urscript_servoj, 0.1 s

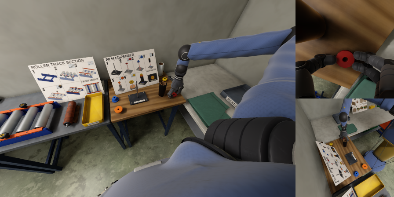R joints 120 74 -133 124 -74 -2 -149, 546 -500 3, 0 0 -100, 26 -97 0, 39, tips 0 -31 158, 15 30 160, -15 30 160. Torso joints 651. Camera 124 -43 624, 59 -29 -75, -44 -90 0
servoj([2.0931, 1.2929, -2.3254, 2.1610, -1.2923, -0.0311, -2.5936])
rq_move(190)
set_thumb([0.000, -0.031, 0.158])
set_index([0.015, 0.030, 0.160])
set_middle([-0.015, 0.030, 0.160])
set_torso([0.651])

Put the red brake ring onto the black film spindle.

servoj([2.1035, 1.2959, -2.3179, 2.1644, -1.3067, -0.0212, -2.5916])
rq_move(217)
set_thumb([0.000, -0.028, 0.157])
set_index([0.015, 0.027, 0.159])
set_middle([-0.015, 0.027, 0.159])
